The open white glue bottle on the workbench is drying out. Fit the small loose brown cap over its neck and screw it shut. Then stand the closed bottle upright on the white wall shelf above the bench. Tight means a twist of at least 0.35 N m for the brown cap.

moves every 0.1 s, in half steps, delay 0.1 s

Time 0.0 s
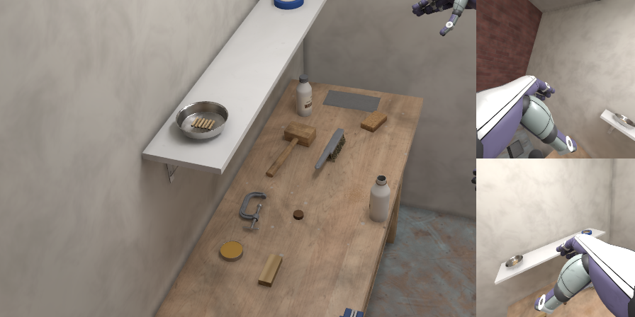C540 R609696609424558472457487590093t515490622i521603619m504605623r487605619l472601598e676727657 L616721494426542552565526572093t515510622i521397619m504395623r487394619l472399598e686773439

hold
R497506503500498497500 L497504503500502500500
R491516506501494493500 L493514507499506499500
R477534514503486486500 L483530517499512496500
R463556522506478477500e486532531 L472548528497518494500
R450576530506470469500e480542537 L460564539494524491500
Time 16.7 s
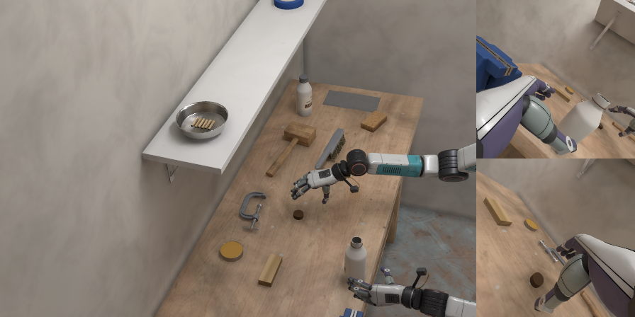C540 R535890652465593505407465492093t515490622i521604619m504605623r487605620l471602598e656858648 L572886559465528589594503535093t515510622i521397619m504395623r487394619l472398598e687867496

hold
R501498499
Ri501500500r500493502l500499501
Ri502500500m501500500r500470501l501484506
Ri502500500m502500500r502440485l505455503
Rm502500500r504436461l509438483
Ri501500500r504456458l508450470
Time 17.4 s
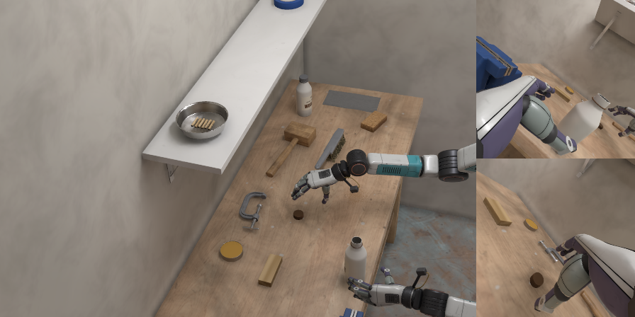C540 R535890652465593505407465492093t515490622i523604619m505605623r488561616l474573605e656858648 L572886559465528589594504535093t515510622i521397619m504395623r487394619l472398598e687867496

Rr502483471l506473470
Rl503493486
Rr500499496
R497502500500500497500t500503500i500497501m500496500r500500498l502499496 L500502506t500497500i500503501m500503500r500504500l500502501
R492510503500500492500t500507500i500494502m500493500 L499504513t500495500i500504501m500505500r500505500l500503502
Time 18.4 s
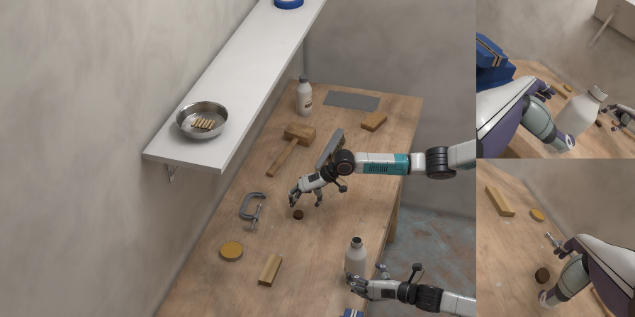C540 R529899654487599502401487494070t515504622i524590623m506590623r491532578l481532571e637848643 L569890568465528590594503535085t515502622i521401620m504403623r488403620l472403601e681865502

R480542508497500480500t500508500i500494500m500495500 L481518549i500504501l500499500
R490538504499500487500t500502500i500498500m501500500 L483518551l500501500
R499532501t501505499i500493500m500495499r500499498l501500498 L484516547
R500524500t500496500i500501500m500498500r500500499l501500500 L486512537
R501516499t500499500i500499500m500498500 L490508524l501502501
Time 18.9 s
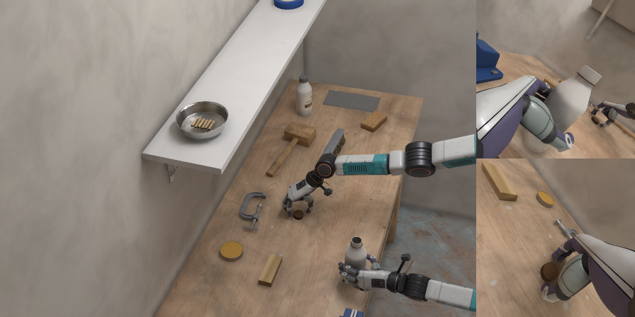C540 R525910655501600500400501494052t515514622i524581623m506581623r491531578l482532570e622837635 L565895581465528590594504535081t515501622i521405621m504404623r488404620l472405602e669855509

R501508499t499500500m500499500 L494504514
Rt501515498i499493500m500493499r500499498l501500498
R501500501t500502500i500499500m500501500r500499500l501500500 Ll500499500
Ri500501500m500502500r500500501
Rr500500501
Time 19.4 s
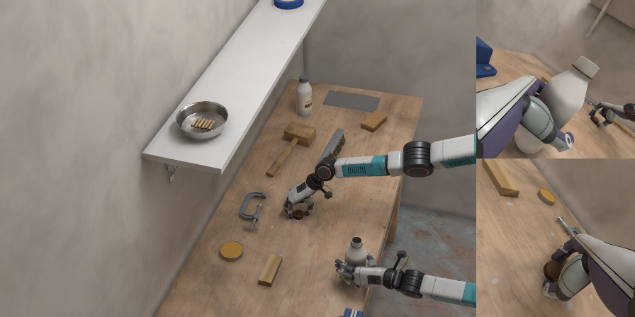C540 R525911655500600500400500494045t516519622i523578623m506578622r491531577l482532570e621836634 L563896584465528589594504535081t515500622i521405621m504404623r488404620l472406602e667854512

Rt500498500i500496500m500497500 Lt500498500i500512502m500502500r500502500l500501500e499498499
R501500501500498500500t500503500i500497500 L501500501500498500500t500495500i500515502m500505500r500505500l500504502e503502500
R501500501500496500500t500504500i500497500m500496500 L501500501500496500500m500505500l500503501e506504503
Ri500496500m500496500 L501498501500500500500t500496500i500502500m500505500r500505500l500500501e497496497
R500500500i500494500m500496500 L500498500t500497500m500505500r500504500l500501501e489488494
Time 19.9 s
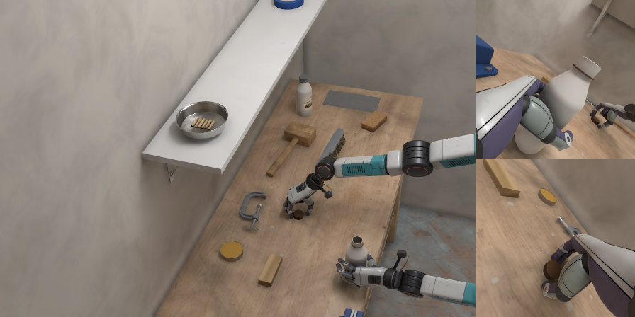C540 R525911655501600500400501492044t516517622i523577623m506577623r491531578l482532570e620834634 L564896584464528589593503537068t515496622i521418623m504408623r488409620l472408603e667854511

Rt499502500i500494500m500496500 L500500497500502500500t500497500i500497500m500505500r500505500l500504501e492490494
Ri500493500m500496500 Lt500497500m500505500r500505500
Rt500504500i500493500m500496501 Lm500505500r500505500l500503501
Rt500505500i500493500m500496501 Lt500502500m500505500r500505500l500499500
Rt500506500i500493499m500495500 Li500499500m500505500r500505500
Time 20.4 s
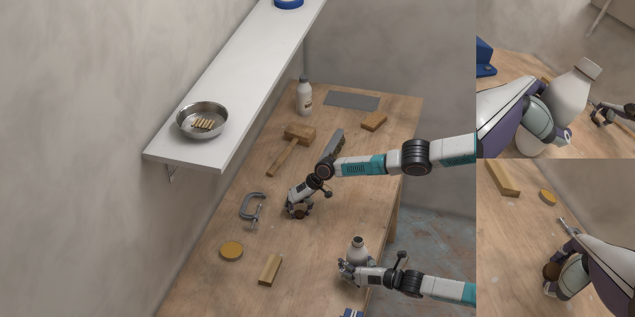C540 R525911655501600500400501492034t515520622i524567623m506570623r491531578l482532570e620834634 L564896584465528589593503535062t515493622i521415623m504417623r488416620l472412604e666852511

Rt500500499i500498500m500494500 Lm500505500r500505500l500501500
Rm500494500 Lm500505500r500505500l500503501
R503498500t500506499i499496499m500499499 Li500499500m500505500r500505500
R501490501500502500500t502521496i499490498m500494497r500500497l501500498 Lm500505500r500505500l501500500
R501478501t503533490i498485496m500488494r500499496l501499496 Lm500505500r500505500l500502501
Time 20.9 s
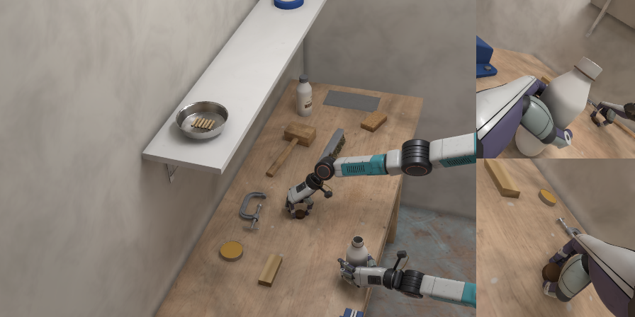C540 R525911655501600500400501492032t515519622i524565623m506567623r491531578l482532570e622836635 L564896584465528589593503535062t515495622i521414623m504423623r488423620l472413605e666852511

R503456494501498501500t504536487i497481495m499484493r500499496l502499496 Li500499500m500505500r499500500l500503501
R509440483503488503500i497480494r500499496l502499496 Lm500505500r500499500
R517428469504470504500i497479494m499483493r500499496l502500496 Lm500505500l500504501
R524422453506452506500r500499496l501499496 Lt500498500i500499500m500501500r500501500l500505501
R533418436508436509500r500499496l501499496 Lt500484499i499506501m500503499r500502499l500507501
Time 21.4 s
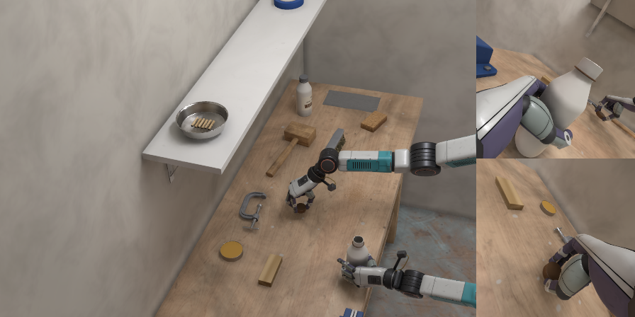C540 R528895649497600504404498472028t515522622i525564623m505566623r492530572l484531563e633843643 L564896584465528589594503535059t515495622i521413623m504430623r488424620l472418606e666852511

R540418424508426511500t504535486i496481494r500499496l500499496 Lt501471496i499513500m500506497r500504499
R541418420510420513500 Lt502466493i499517500m500510496r500505499
R540420421511418511500r500499496 Lt501471494m500513496r500506499
R540420421511418511500r500499496l501501498 Lt501469492i500513499m500518495r501507499l501507501
R541420422510420510500 Lt500470492r501507499
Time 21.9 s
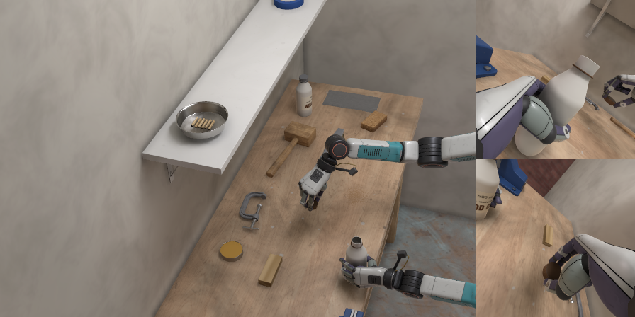C540 R539873628481598508447497415028t515522622i524565623m505566623r492528567l483530558e637841651 L564896584465528589593504535047t517487622i520421623m504429623r487425619l472423607e666852511

R543422421510420507500 Lm501517495
R543430418508420503500i497480494r500500497l500501499 Lt498470492i501510499
R546444412506420494500
R550456408506420486500
R553466403507418482500e438464446
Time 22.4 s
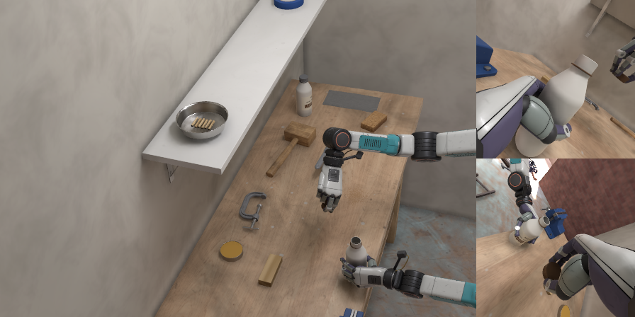C540 R550858607478598501511503401028t515522622i525565623m505566623r492528565l483531556e627834645 L564896584465528589593504535045t518486622i521423623m504430623r488426619l472425608e666852511

R553472403507420479500e439450450 Lt496470491r500506499l501504500
R550478408506428477500e444446449
R543484421506438480500e454452448
R531498441504454484500e468468456 Lt495470491
R520510463503470492500e480482472
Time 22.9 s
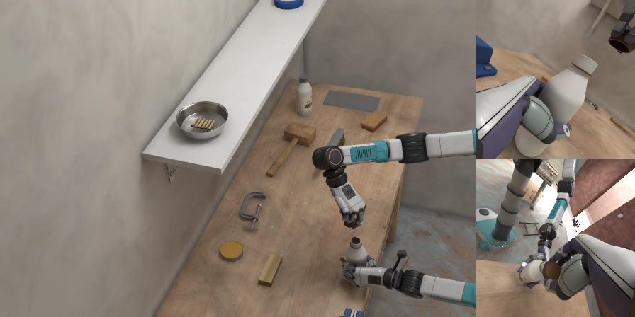C540 R564853583497600499571502429028t515522622i525565623m505566623r492528565l483531556e614823632 L564896584465528589593503535045t518486622i521422623m504430623r487426619l472425607e666853511

R510522484501486496500e493490490 Lt494471491l502504500
R503528494499496499500e500494503
R500528500e501496507
R500524500e501498507
R500516500e500496506 Lt493471492r501507499
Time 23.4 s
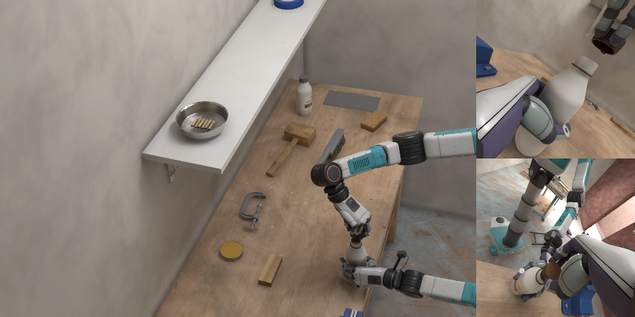C540 R566860580500600500577500436028t515522622i525565623m505566623r492528565l483531556e613821632 L564896584465528589593503535045t517486622i521422623m504430623r487426619l472425607e666852511

R501508501e501498504
R501502501e500498503
hold
hold
hold
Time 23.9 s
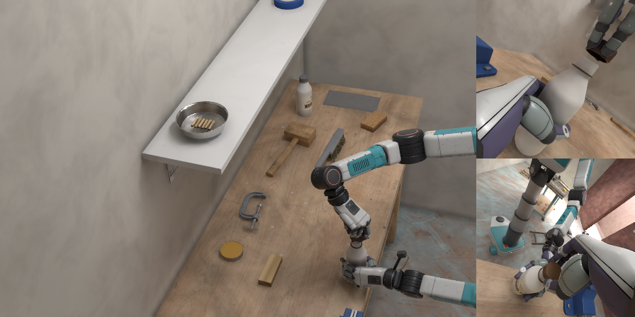C540 R566861580500600500577500436028t515522622i525565623m505566623r492528565l483531556e613820632 L564896584465528589593503535045t516486622i521423623m504430623r488425619l472424607e666853511

R500500497501500499500
R501504493501500496500
R500508492
R499508496
R500508500
R503510500
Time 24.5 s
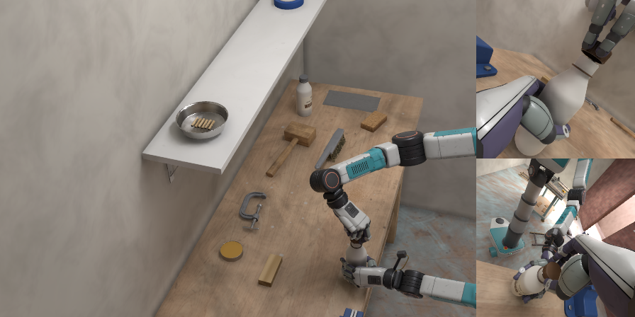C540 R566863579502600500577499436028t515522622i525565623m505566623r492528565l483531556e612821630 L564896584465528589593503535045t516486622i521423623m504430623r488425619l472424607e666853511

R503510500
R500510500 Lt493470492m501517494
R500510500
R501510499
R501508499
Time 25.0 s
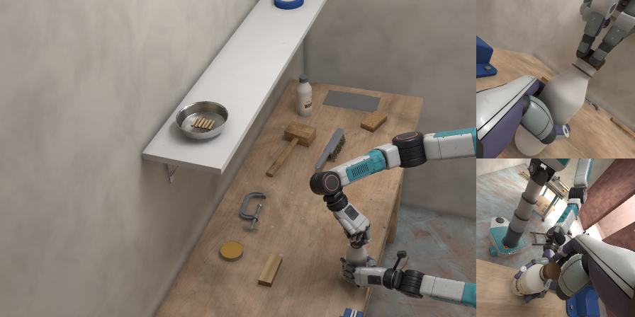C540 R566866579502600500577499436028t515522622i525565623m505566623r492528565l483531556e613822630 L564896584465528589593503535045t516486622i521423623m505430623r488425619l473424607e666853511

R500504500
hold
hold
R500502500500542500500i496479494m500485494r500501498
R499504499501586501500
